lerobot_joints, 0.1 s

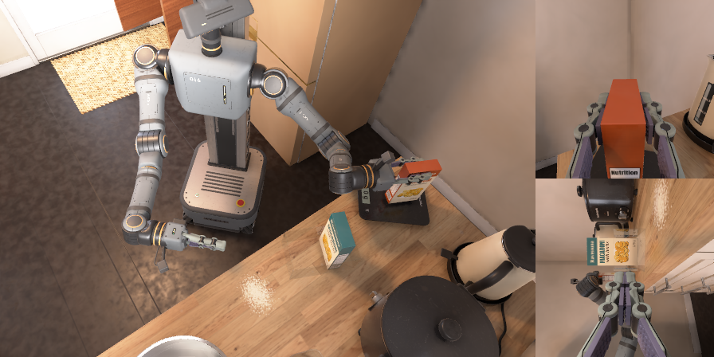R joints 65 -15 39 77 -80 15, 654 163 67, -1 100 -6, 0 -6 -100, 0. L joints 36 54 96 -49 -110 48, 383 670 191, -34 94 0, 94 34 0, 35. Torso joints 513. Camera 988 291 988, -52 -3 -85, -16 98 6
{"right_j1.pos": 64.6, "right_j2.pos": -15.3, "right_j3.pos": 39.4, "right_j4.pos": 77.1, "right_j5.pos": -79.7, "right_j6.pos": 15.2, "right_grip.pos": 0, "left_j1.pos": 35.8, "left_j2.pos": 54.2, "left_j3.pos": 96.4, "left_j4.pos": -49.3, "left_j5.pos": -110.2, "left_j6.pos": 48.0, "left_grip.pos": 33, "t1.pos": 513.4}

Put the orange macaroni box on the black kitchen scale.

{"right_j1.pos": 64.6, "right_j2.pos": -15.3, "right_j3.pos": 39.4, "right_j4.pos": 77.1, "right_j5.pos": -79.7, "right_j6.pos": 15.2, "right_grip.pos": 0, "left_j1.pos": 33.0, "left_j2.pos": 55.1, "left_j3.pos": 96.9, "left_j4.pos": -47.6, "left_j5.pos": -111.4, "left_j6.pos": 50.4, "left_grip.pos": 31, "t1.pos": 513.5}
